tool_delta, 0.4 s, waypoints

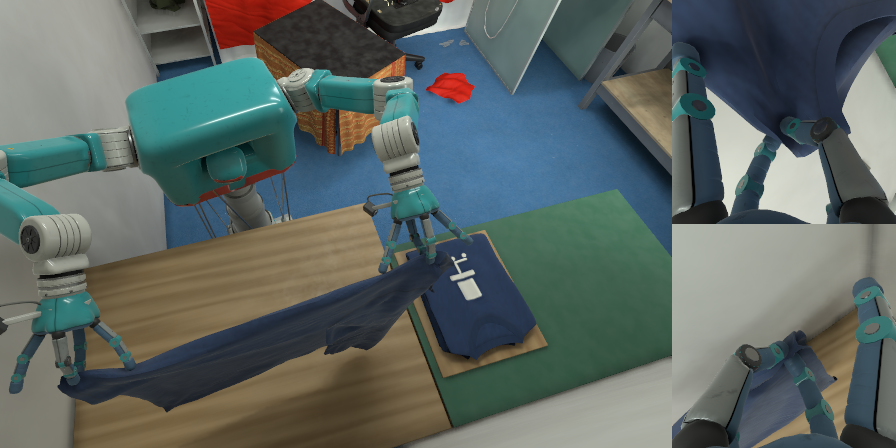R -399 617 91, 10 54 -83, -28 82 50, 0, tips 0 -4 123, 75 0 122, 0 9 123, -76 0 121. L 164 617 293, 28 56 -78, -18 83 53, 0, tips 0 5 122, 85 0 118, 0 -9 124, -85 0 118. Base. Camera 1132, 0 86 50, 100 0 0

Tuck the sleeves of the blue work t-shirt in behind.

R503483495504501500500t500531472i500500500m500459457r501500500 L501482495504500500499t500470474i500500500m500541456r500500500 B500500500
